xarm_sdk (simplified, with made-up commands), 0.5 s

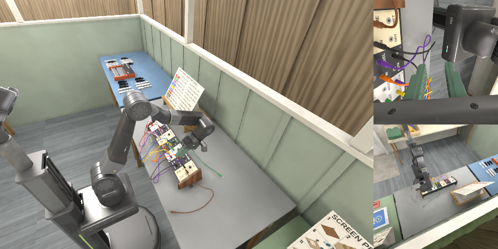R 457 -60 217, -64 9 -76, -76 -17 62, 26. Base. Camera 164 -660 1012, 37 66 -65, 88 -47 2
arm.set_servo_cartesian([457.5, -60.5, 217.0, 140.6, 10.3, -85.9])
arm.set_gripper_position(203)
base.move(0.0, 0.0, 0.0)

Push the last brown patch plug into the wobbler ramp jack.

arm.set_servo_cartesian([432.1, -134.1, 199.7, 135.1, -13.4, -116.2])
base.move(0.1, 0.1, 0.0)
